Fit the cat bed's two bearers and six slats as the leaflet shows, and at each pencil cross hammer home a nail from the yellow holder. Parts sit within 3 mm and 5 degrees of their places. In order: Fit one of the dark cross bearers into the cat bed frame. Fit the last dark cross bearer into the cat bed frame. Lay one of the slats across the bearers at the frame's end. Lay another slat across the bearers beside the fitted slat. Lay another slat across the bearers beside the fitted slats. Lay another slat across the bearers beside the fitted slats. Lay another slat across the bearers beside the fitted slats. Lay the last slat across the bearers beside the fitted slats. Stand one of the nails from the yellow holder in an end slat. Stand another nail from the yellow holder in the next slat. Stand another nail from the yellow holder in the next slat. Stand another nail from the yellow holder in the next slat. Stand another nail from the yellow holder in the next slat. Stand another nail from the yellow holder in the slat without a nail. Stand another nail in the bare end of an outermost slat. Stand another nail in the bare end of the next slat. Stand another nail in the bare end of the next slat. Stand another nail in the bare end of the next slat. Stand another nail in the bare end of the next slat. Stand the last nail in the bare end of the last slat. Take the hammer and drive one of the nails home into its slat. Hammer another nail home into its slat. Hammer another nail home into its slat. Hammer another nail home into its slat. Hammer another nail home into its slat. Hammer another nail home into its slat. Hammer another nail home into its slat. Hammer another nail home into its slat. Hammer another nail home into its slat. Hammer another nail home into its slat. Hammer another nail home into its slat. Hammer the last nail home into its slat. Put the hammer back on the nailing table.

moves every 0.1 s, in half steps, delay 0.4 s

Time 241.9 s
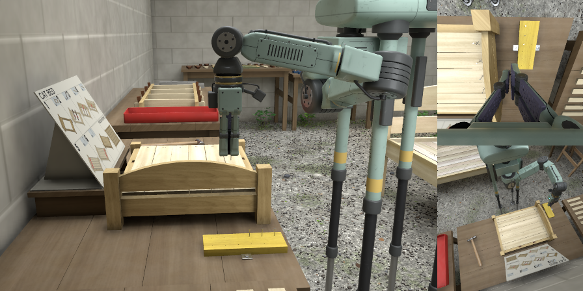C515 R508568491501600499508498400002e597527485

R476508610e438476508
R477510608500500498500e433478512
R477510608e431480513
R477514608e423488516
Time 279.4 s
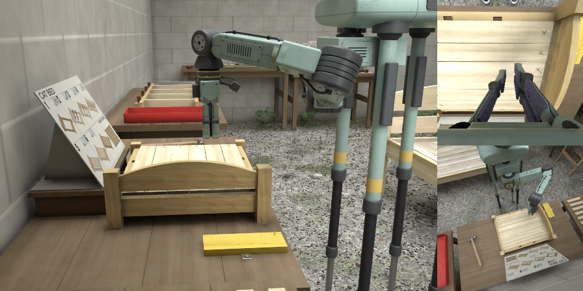C515 R499571536501600500508500400016e569524486

R558502400500500500500e593504513
R558500400e592490521
R560500400e582498521
R558504402e568514517
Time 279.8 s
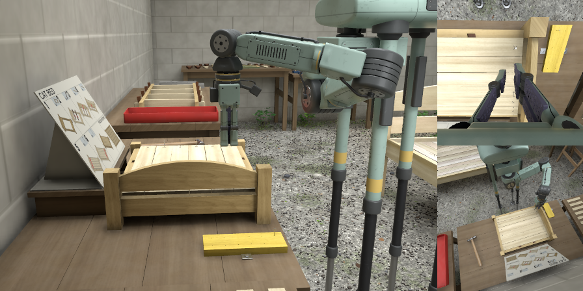C515 R511571516501600500508500400016e591526485

R553526407e559532511
R547548420e547540508
R534576441498500500500e538550504
R522598461e528558500
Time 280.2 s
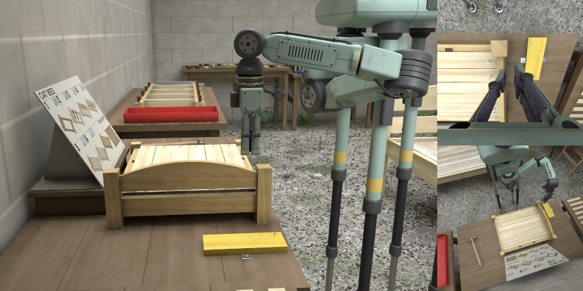C515 R524571495501600500507500400016e610526488

R512606478e520558499
R509600483e516550501
R508578489500500502500e512536504
R505550493e512522504
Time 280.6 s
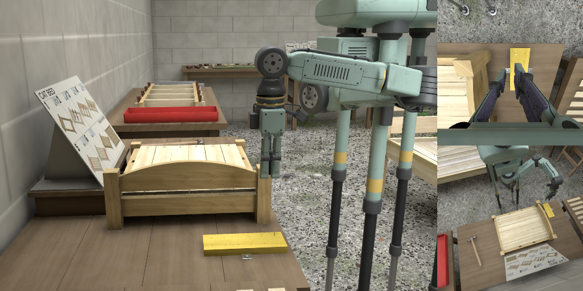C515 R532582480500600501507500400016e620534490

R503522496e502514500
hold
hold
hold
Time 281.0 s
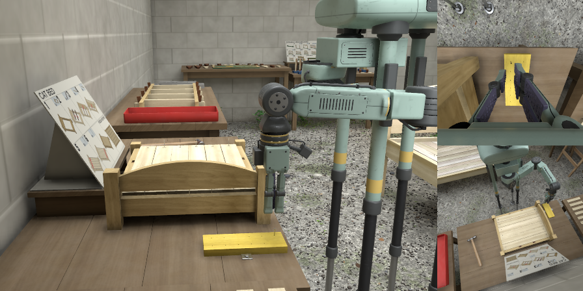C515 R535601477500600501508501400016e623545490

R500500500
hold
R500506500
R498516500
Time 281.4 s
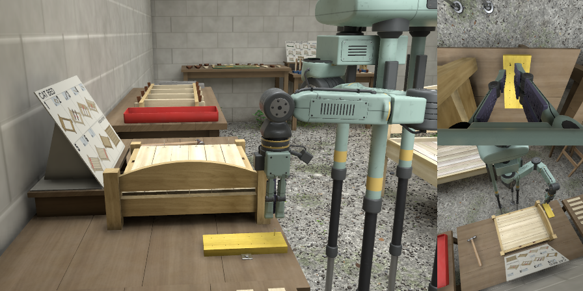C515 R535602477500600500508500400016e624547491

R498528502
R500540502
R500542502
R500538502
R500530500
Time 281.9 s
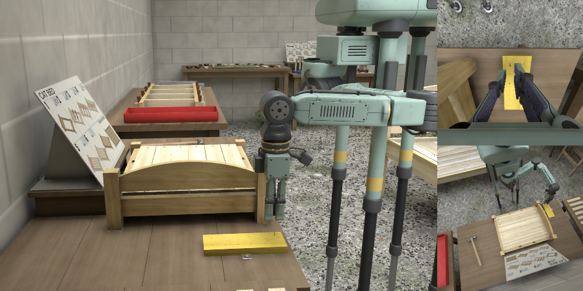C515 R534605477500600500508500400016e624547491

R500524500
R500516500
R500508500
hold
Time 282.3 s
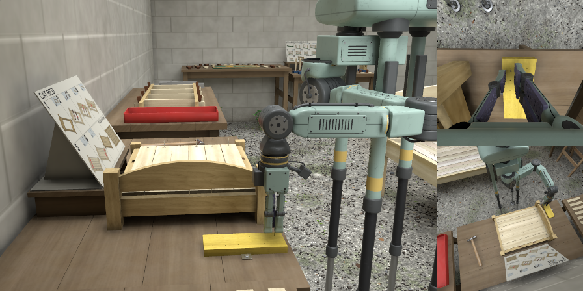C515 R534613477500600500508500400016e624552491

hold
R500500500500500500484
hold
hold
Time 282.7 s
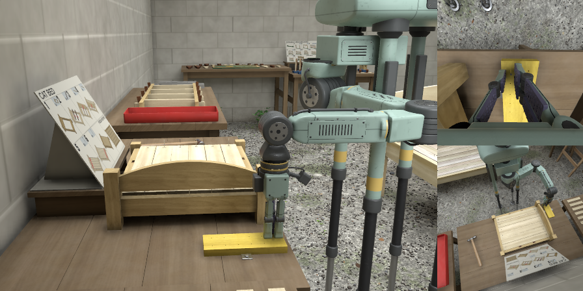C515 R534616477500600500508500400016e624554491

hold
hold
hold
hold
hold
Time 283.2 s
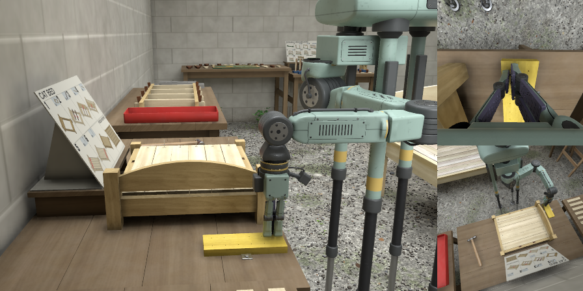C515 R534616477500600500508500400002e624554491

hold
hold
hold
hold
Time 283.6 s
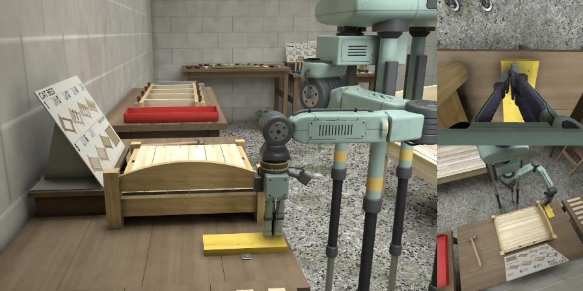C515 R534616477500600500508500400002e624554491

R500486500
R500472500
R498458502
R497448504
R494426509
R492408511
R490396513e486444498
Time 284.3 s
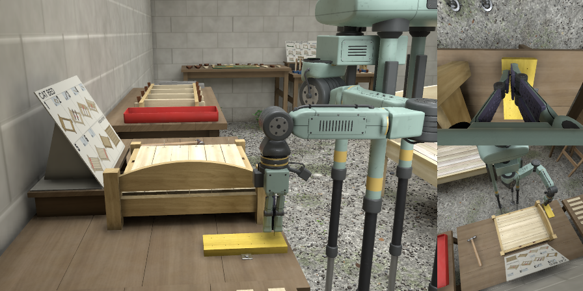C515 R534612477500600500508500400002e624553491

R490392513
R487392516e483420505
R482394523e478408509
R469418544500500498500e467420505
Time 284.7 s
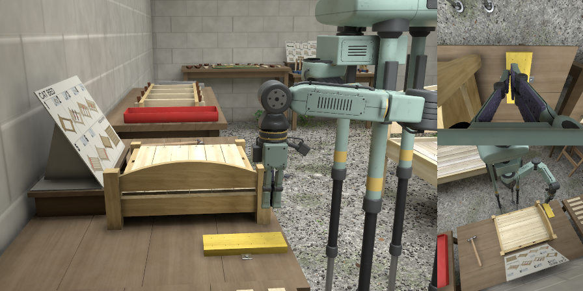C515 R533596479500600500508500400002e623547490

R453440563498500498500e452442498
R443468580e440460493
R439488588498500498500e433470489
R437498591e422486483
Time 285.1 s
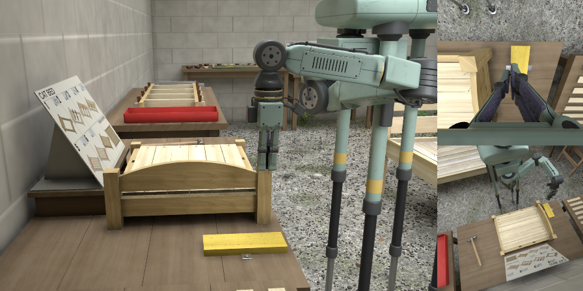C515 R530574483500600500508500400002e619531491

R437500589500500498500e415490484
R435502589500500498500e410486492
R435504591498500498500e407474501
R435506591e406476505
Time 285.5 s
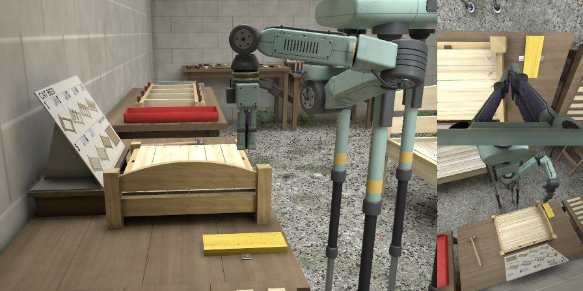C515 R518568500502600498508498400002e608521490

R437506589e404492505
R437508589e401500509
R437512587e400502515
R437512587e395520514
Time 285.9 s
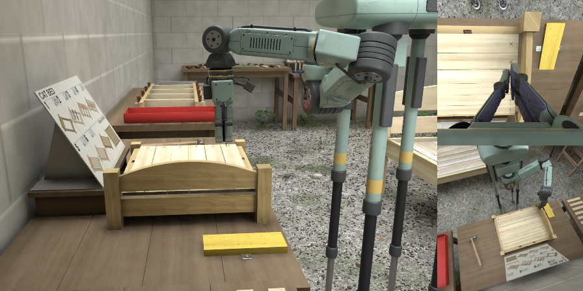C515 R505568518504600497508496400002e589517488

R437514589e391524521
R437516589
R437514589
R437512587500500502500
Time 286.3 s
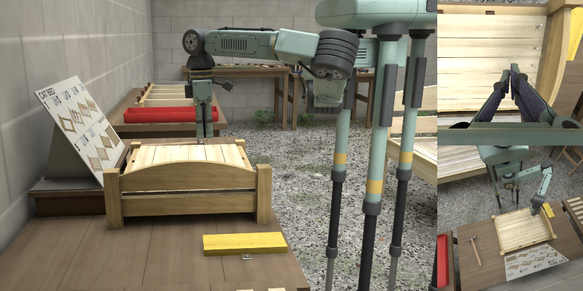C515 R491570536504600497508497400002e568515490

R437514587e412496555
R437514587e415496561
R436514587e419502564
R435514589e420508570
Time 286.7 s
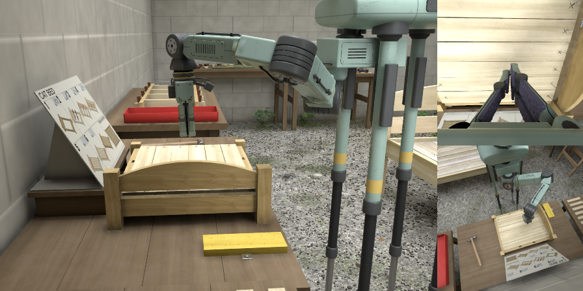C515 R478573555504600497508497400002e546518496

R435514589e426510573
R435514589e429512580
R435514589e434514583
R435514589e439516588
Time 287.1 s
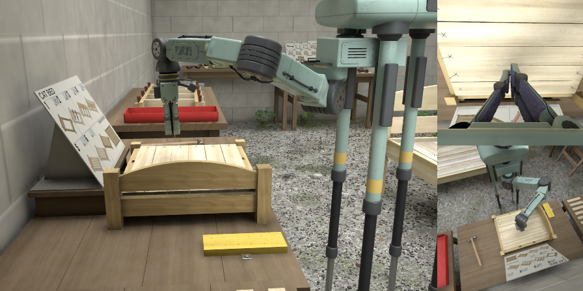C515 R465576573504600497508496400002e528518509

R435514589e445518590
R438514583e451518591
R443512576e460518587
R456510558e473516567
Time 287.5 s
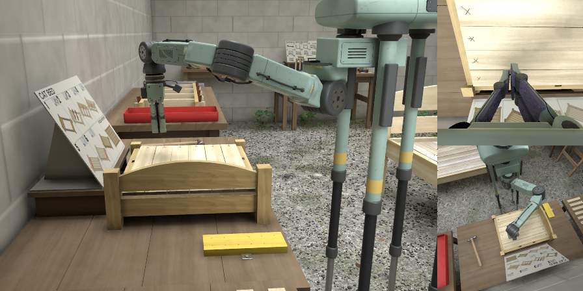C515 R452579591505600497508496400002e512521525

R472506538e485508544
R485502516e493504519
hold
hold
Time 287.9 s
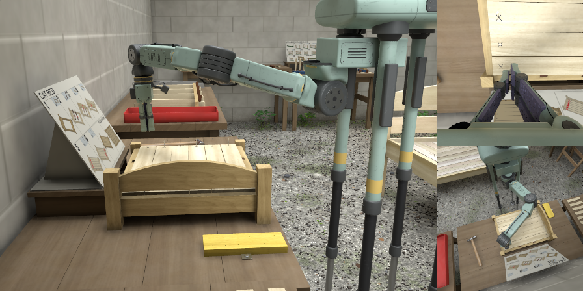C515 R440582608505600497508496400002e502525544

hold
R500516500
R502532502
R502546502
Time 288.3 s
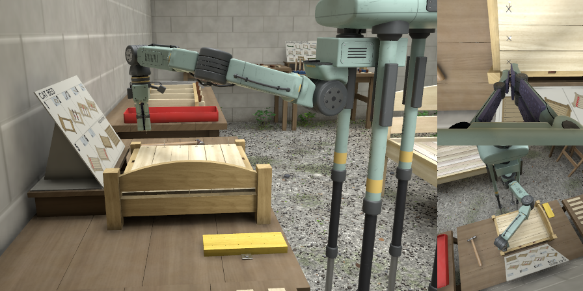C515 R437582612503600497508497400002e499526550

R502548502
R502544502
R502534502e498510498
R500524500
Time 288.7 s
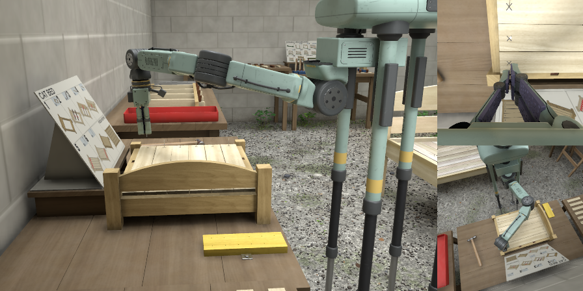C515 R438587612504600497507497400002e499528550

R500518498
R500516498
R501518496
R501520494
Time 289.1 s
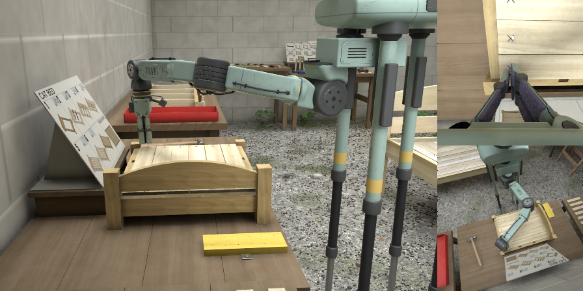C515 R438595612504600497508496400002e498532549

R501522494
R501524494
hold
hold
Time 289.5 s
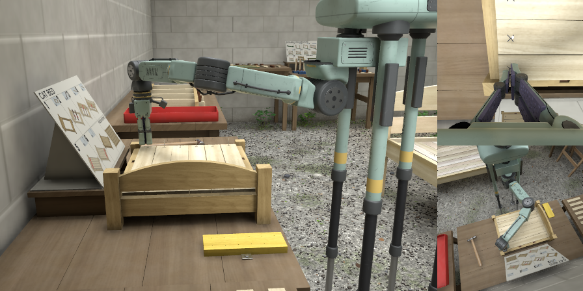C515 R438595612503600497508497400002e498532549

R499526494
R499528492
R499530492
R499534492
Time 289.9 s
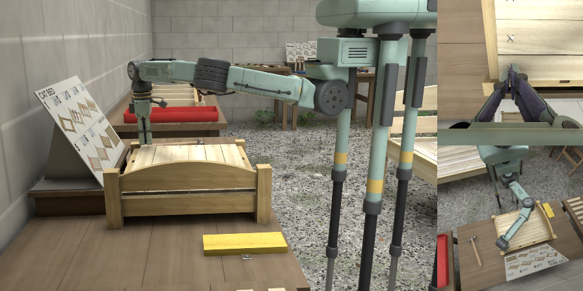C515 R438595612503600498508498400002e498532548

R499534492
hold
hold
R500534490
